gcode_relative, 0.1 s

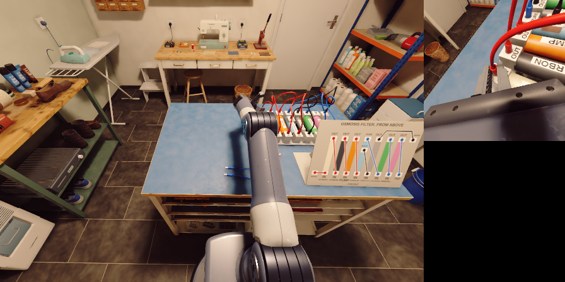R 836 -131 89, 51 -66 -55, -78 -63 2, 13. Base. Camera 21 155 691, 68 1 -74, 2 -100 0

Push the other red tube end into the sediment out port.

G91 G1 X0.0 Y0.7 Z2.2 A0.0 B-0.2 C0.0 S0.3
